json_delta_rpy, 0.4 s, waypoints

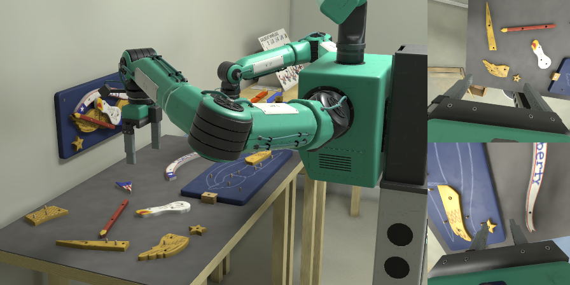R 509 -306 92, 0 0 -100, 100 -6 0, 45. L 447 409 249, 0 0 -100, 0 -100 0, 110. Base. Camera -251 1619 715, 37 -88 -31, -92 -39 0

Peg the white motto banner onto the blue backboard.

{"right": {"position": {"x": 116.2, "y": 99.0, "z": -10.1}, "rotation": {"roll": 0.0, "pitch": -0.1, "yaw": -6.6}}, "left": {"position": {"x": 1.2, "y": 0.9, "z": -0.1}}, "base": {"forward": -0.1, "left": 0.2, "turn_left": 0.0}}
